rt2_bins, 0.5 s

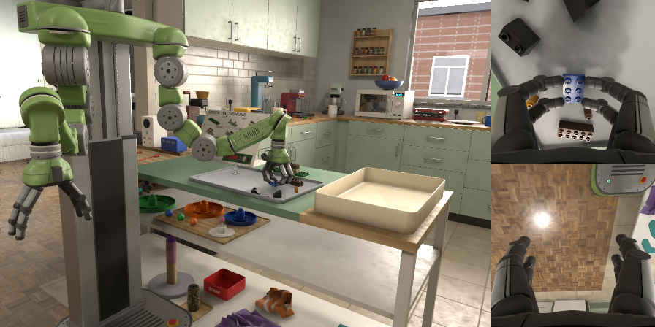R 353 -394 96, 0 0 -100, 0 100 0, 126, tips 18 -74 147, 18 74 147, -18 74 147, -18 -74 147. L 411 446 23, 0 -1 -100, -99 17 0, 26, tips 18 21 130, 18 -20 130, -18 -20 130, -18 21 130. Base. Camera 1162 -743 407, -59 78 -21, 79 61 3

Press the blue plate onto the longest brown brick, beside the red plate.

0 128 128 128 128 128 128 0 128 128 128 128 128 128 128 128 128 128 128 128 127 132 139 128 128 123 233 128 127 128 128 129 128 128 129 128 128 127 128 128 128 128
